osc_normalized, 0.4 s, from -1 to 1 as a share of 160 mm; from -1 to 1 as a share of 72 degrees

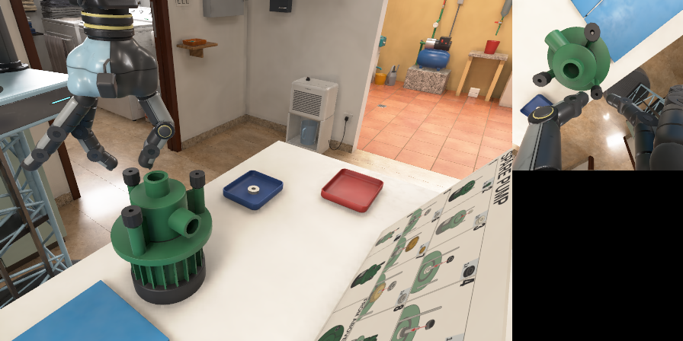R 558 -64 227, -4 -2 -100, -84 -55 5, 30, tips 0 -28 176, 30 122 160, 0 26 178, -30 122 160. Base. Camera 896 -412 467, -29 81 -51, 94 35 3

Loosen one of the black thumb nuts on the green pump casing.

[-0.001, -0.001, -0.086, 0.000, 0.000, 0.000, 0.60, 0.000, 0.000, 0.000, 0.000, 0.000, 0.000, 0.000, 0.000, 0.000, 0.000, 0.000, 0.000, 0.000, 0.000, 0.000]
